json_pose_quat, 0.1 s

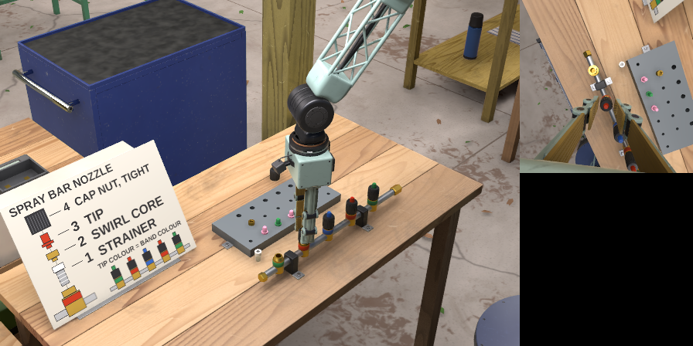R 831 256 111, 0 0 -100, 27 -96 0, 39. Base. Camera 890 1667 1248, 3 -82 -57, -100 -4 0
{"arm": {"position": [0.831, 0.256, 0.111], "rotation": [0.000, -0.991, -0.137, 0.000], "gripper": 0.039}, "base": [0.000, 0.000, 0.000]}

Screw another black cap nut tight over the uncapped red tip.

{"arm": {"rotation": [0.000, -0.952, -0.307, 0.000]}}
